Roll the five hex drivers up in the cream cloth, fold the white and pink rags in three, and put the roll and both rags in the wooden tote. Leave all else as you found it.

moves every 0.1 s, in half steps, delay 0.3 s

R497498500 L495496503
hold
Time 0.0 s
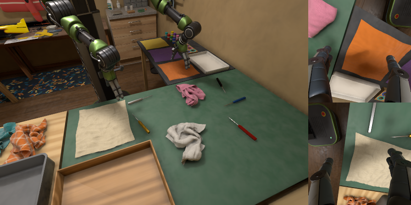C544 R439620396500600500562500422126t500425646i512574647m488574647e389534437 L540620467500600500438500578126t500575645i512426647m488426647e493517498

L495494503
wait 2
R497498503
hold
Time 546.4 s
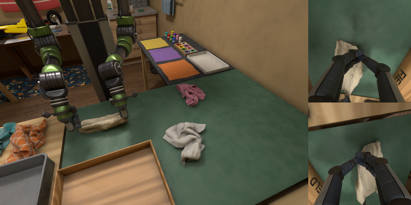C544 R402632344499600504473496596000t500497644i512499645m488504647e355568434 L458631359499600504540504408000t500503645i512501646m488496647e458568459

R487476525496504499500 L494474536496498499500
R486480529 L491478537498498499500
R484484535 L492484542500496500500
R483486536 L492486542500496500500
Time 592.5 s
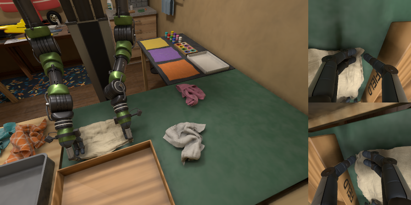C544 R412643314508597475476526593017t500482645i512515646m488516646e364566417 L465644335508597476540475412017t500518645i512484646m488484646e458565445

hold
L499496504
hold
hold
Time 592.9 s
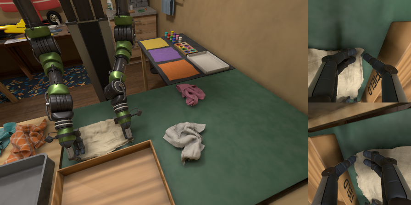C544 R412643314508597475476526593016t500483645i512516647m488516647e364566417 L465643335508597476540475412017t500517646i512484646m488484646e458565445

hold
hold
hold
hold
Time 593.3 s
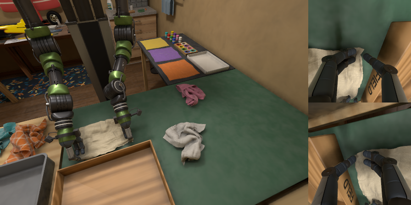C544 R412643314508597475476526593016t500483645i512516647m488516647e364566417 L465643335508597476540475412016t500517645i512484646m488484646e458565446

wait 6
R499492504t500492500i500508500m500508500 L501492503t500509500i500491500m500491500
R496484505502500501500t500488500i500512500m500512500 L502486505502500501500t500512500i500488500m500488500
R494476506506500502500 L504476508506500502500
R490470505508502503500 L505470510508500503500
R486468510510504501500 L507470515509500505500m500498500
R483472517513506498500 L507474522507500509500
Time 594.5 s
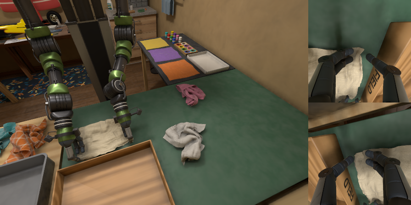C544 R412642314508597476475525594032t500475645i512524647m488524647e364566417 L465642335507597476540475412033t500526646i512476646m488475646e458565446

R480478527519510494500 L506482530505498515500
R477484534522514491500 L508490537504498518500
R474488538525516488500 L509496541503496520500
R471490541525518488500 L508498543505498521500
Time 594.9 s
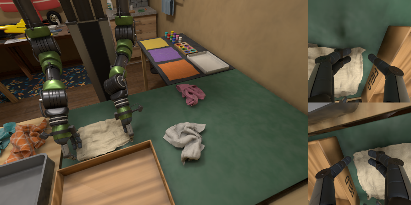C544 R410637316508598482478519596040t500471645i512528647m488528647e363566418 L466638338504598481541481411040t500529646i512472646m488472646e458565448

R471492541525518488500 L508500543505496521500
R471492541525518488500 L508500543505498523500
R472496537524516485500 L508500543505496523500
R470498532522516485500 L508500543505498523500
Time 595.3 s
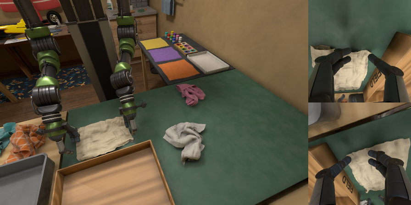C544 R405635322513599495488507599040t500471645i512528647m488528647e361567421 L467637344493598483545488411040t500529646i512472646m488472646e459567454

R468502525519516481500 L508498543505496523500
R467506522516516478500 L510500544505498523500
R466510518514516477500 L508498543505496523500
R466510518512516477500 L508500543503498520500
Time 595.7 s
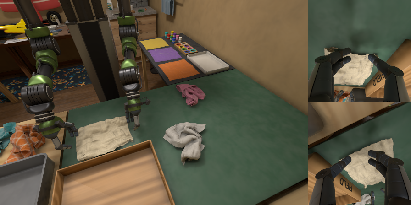C544 R401635328521598506497494600040t500471645i512528647m488528647e359567423 L468637351481597485547496412040t500529646i512472646m488472646e460567459

R470508513511512481500 L506500536502498518500
R477506511508510484500 L505500527504498514500
R487504508505506491500 L502500518
hold
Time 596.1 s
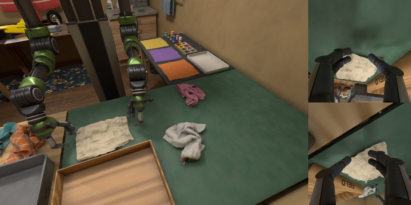C544 R396637331534593512505486599040t500471645i512528647m488528647e357568425 L469637358469594487549504413040t500529646i512472646m488472646e460568463

hold
hold
R502500507499496504500t500503500i500497500m500497500 L495500502501504496500t500496500i500504500m500504500
R506500513497490509500t500505499i500495499m500495499 L489500500503506492500t500496499i500502500m500502500
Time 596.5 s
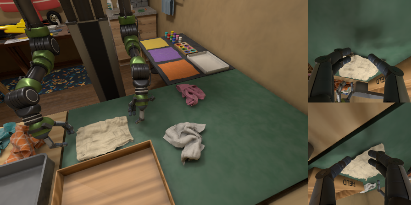C544 R394637332540591513508482598040t500471645i512528647m488528647e356568426 L470637361464593488549508413040t500529646i512472646m488472646e460568465

R514502522494484517500t500502500i500497500m500497500 L481502500505510487500t500487496i500509498m500509498
R520502526492478523500t500505499i500495499m500495499 L475502498509514482500t500497500i500502500m500502500
R523502531491474525500t500499501i500501500m500501500 L471504498510516478500t500490497i500508498m500508498
R525502532491472526500i500501500m500501500 L469504498510518476500t500504502i500499501m500499501
R524504534491472526500 L468504500510518476500m500498501
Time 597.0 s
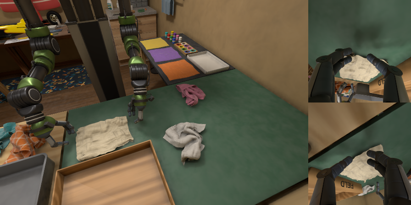C544 R394638334535593514504484599033t500474645i512525647m488525646e356568427 L468638361467594491547507412031t500524644i512475646m488475646e460568465

R524504534490472528500t500499500 L467502497510518476500
R523504536490472528500 L467502497510518476500t500503501
R522504533491474526500 L467504497510518476500
R520504528492478523500 L473504499509516480500
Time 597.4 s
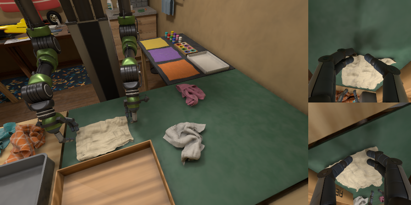C544 R398638339519597513491489599033t500474646i512525646m488525646e356568429 L464639360479598499539507408026t500522645i512478646m488478646e460568462

R515502522494482517500 L479502499507512486500
R510500514 L487500500503508491500
R506500508498494506500
hold
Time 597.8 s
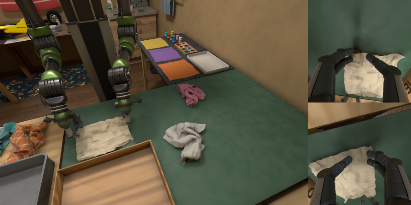C544 R401639344502600509478492597034t500474646i512525646m488525646e356568432 L459639360493600506531508405030t500524646i512477646m488477646e459567458

L499498502500500500500
R499498502
hold
R499500502 L499500502
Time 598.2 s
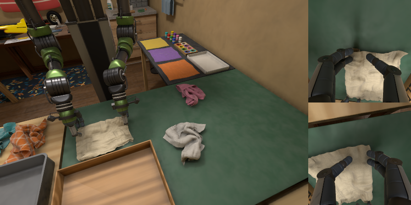C544 R402640346497600508473492596034t500474645i512525646m488525646e356568432 L458640360497600508528508404030t500524646i512477646m488477646e458567457

R499504502 L496504505
R499508504 L495508507
R499512504 L492514510
R499514504 L492516510
R499516502 L492516510
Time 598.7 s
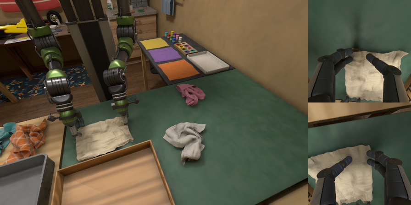C544 R402640346497600508473492596034t500474645i512525646m488525646e356568432 L457640360497600508528509404030t500524646i512477646m488477646e458567457

R499516502 L495516509
R499516502 L498514506
R499512502 L499514504
R499510502 L499510502
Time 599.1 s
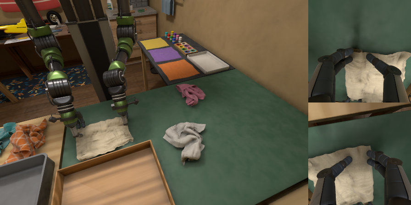C544 R402643346497600508473492596034t500474645i512525646m488525646e356568432 L456642361497600508528508404030t500524646i512477646m488477646e458567458

R499508502
L499506502
hold
hold
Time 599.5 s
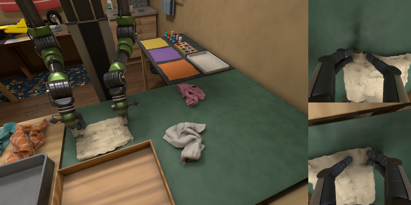C544 R402644346497600507473492596033t500474645i512525646m488525646e357568431 L456644362497600508528508404030t500524645i512477646m488476646e458567458

hold
R499504504t500503501i500495500m500495500 Lt500496500i500504500m500505500
L499502504
Rt500504500i500495500 Li500504500
Rt500505500i500495500m500495500 Lt500496500i500504500m500505500
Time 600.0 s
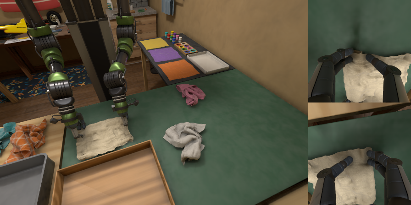C544 R402644346497600507473493596033t500475645i512525646m488525646e357568431 L456645361497600507528508404029t500523645i512477646m488476646e458567458

Rt500505500i500495500m500495500 Li500504500m500505500
Ri500495500m500495500 Lt500497501i500504500m500505500
Rt500504500i500495500m500495500 Lt500497501i500504500m500505500
Rt500504500i500495500m500495500 Lt500496501i500504501m500506500
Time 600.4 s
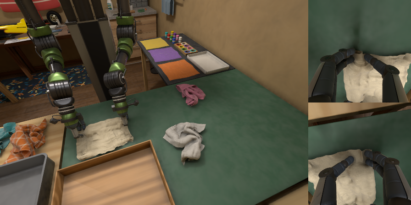C544 R402644345497600507473493596023t500479645i512519647m488520647e357568431 L456645361497600508528508404020t500519645i512482646m488481647e458567458

Rt500504500i500495500m500495500 Lt500495500i500504500m500506500
Rt500504500i500495500m500494500 Lt500494500i500505500m500506500
Rt500504501i500495500m500494500 Lt500494500i500506500m500507500
Rt500504501i500495500m500494500 Lt500495500i500505500m500507499
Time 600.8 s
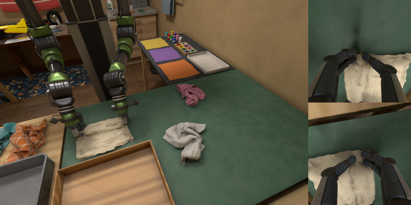C544 R402644346497600507473493596014t500483645i512513647m488515647e357568431 L456644361497600508528508404012t500515646i512486647m488486647e458567458

Rt500504500i500495500m500494499 Lt500495500i500505500m500507499
Rt500506500i500495500m500493499 Lt500494500i500506500m500507499
Rt500506500i500494500m500493499 Lt500494500i500506500m500507499
Rt500501500i500494500 Lt500494500i500506500m500503499
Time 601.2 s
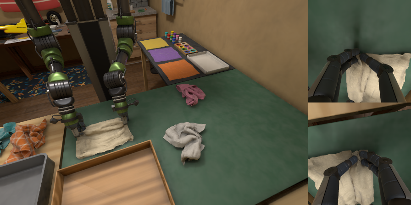C544 R402644346497600507473493596005t500487646i512508647m488510647e357568431 L456645362497600508528508404000t500509646i512492647m488491648e458567458

Rm500493499 Lt500495497i500504498m500507497
Rt500505498i500496498m500495498 Lt500491496i500507497m500511496
Rt500509497i500494497m500494497 Lt500489495i500508496m500513495
Rt500511496i500493496m500493496
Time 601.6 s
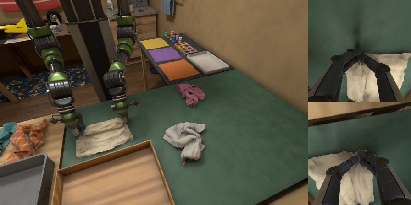C544 R402644346497600507473492596000t500489646i512504648m488507648e357568431 L456644362497600508528508404000t500506647i512496648m488492649e458567458

Rt500511496
Ri500492496 Lt500490495
Rt500518492i500486493m500486494 Lt500483491i500513494m500518492
Rt500526485i500480488m500479489 Lt500475484i500520489m500525487
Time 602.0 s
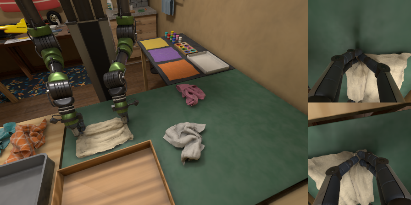C544 R402644346497600507473492596000t500490646i512504647m488506647e357568431 L456644362497600508528508404000t500505646i512498647m488492648e458567458

Rt500528483i500478487m500477488 Lt500473483i500521488m500527486
Lt500474483
hold
Rt500526484
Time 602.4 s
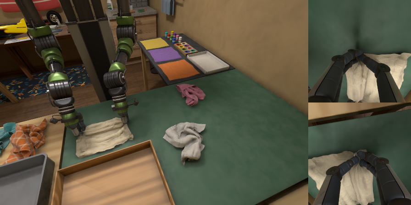C544 R402644346497600507473492596000t500491645i512503647m488505647e357568431 L456644362497600508528509404000t500503645i512500646m488493648e458567458

hold
hold
Rm500479488
hold
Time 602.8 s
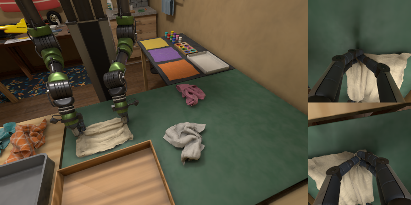C544 R402644346497600507473492596000t500492645i512503647m488505647e357568431 L456644362497600508528509404000t500503645i512500646m488493648e458567458

hold
hold
hold
hold
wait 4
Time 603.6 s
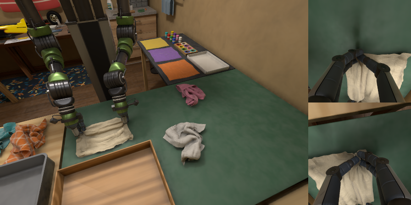C544 R402644346497600507473492596000t500492645i512503647m488505646e357568431 L456644362497600508528509404000t500503645i512500646m488493648e458567458

R499500502 L499500502
R499496502 L499496502
R499492502 L499490502
R499486502 L499486502498500499500
R501482503498500499500 L499482502
R501480503t500525485m500480489 L499480502
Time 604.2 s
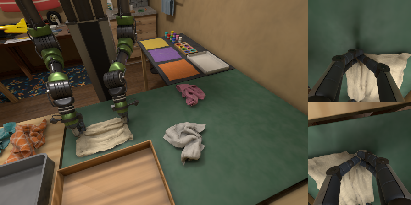C544 R402644346497600507473492596000t500492644i512503647m488504646e357568431 L456644362497600508528509404000t500503645i512500646m488493648e458567458

R501478503496500499500 L497476501496500499500
R502476501496500499500 L497474501
R502474501494500498500 L497474501494500498500
R502472501492500497500 L497472501492500497500
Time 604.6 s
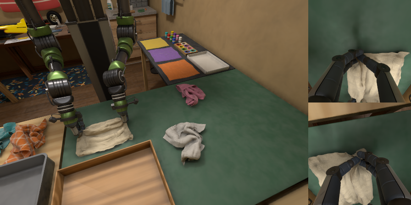C544 R402642346497600507473492596000t500493644i512503646m488503646e356568432 L456642362497600507528508404000t500503645i512500646m488493648e458568459

R502472501492500497500 L499472504492500497500
R502472501492500497500 L499472504492500497500
R501476503494500498500 L499476504494500498500
R501480503494500498500 L499480502494500498500
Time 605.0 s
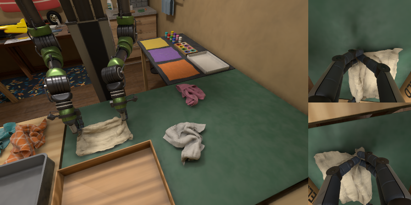C544 R403638346498600504473495596000t500493644i512503646m488503646e355568434 L456638362498600505528505404000t500503645i512500646m488493648e458568461

hold
R500492500
hold
L499498502
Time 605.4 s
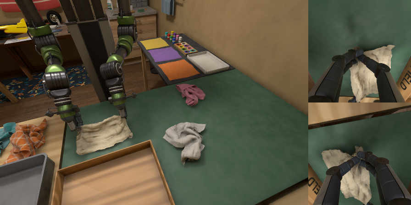C544 R403634346499600500473499596000t500493644i512503646m488503646e354568436 L455634362499600501528501404000t500503645i512500646m488493648e458568464

hold
hold
R499492504 L499490504
R498484506 L498482506
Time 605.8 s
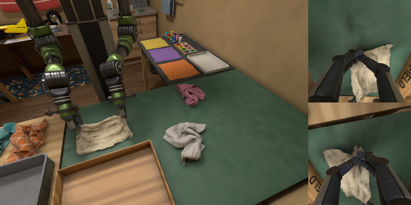C544 R403633345500600500473500596000t500493644i512503646m488503646e354568436 L455633362500600500528500404000t500503645i512500646m488493648e458568464

R497472508 L497470509
R499462510 L495462513
R497456514 L495456515
R497454514 L495454515
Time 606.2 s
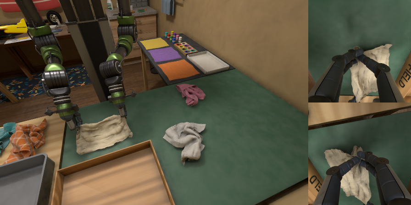C544 R403632346500600500473500596000t500493644i512503646m488503646e354568437 L455632362500600500528500404000t500503645i512500646m488493648e458568465

R494454517 L494454517
R493454519 L495456521
R491456525 L493456525
R490458528 L491456531
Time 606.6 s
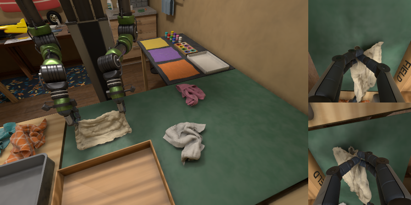C544 R402626347500600499473500596000t500493644i512503646m488503646e352568438 L455626364500600500528500404000t500503645i512500646m488493648e459568467

R489458530 L489456532
R489458530 L489460532
R490464528 L491466526
R492472523 L493472521
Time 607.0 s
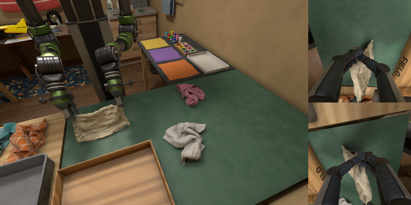C544 R401619351500600499473501596000t500493644i512503646m488503646e351568441 L454619367500600500528500404000t500503645i512500646m488493648e459568470

L497482514
R499492508
hold
L499498502
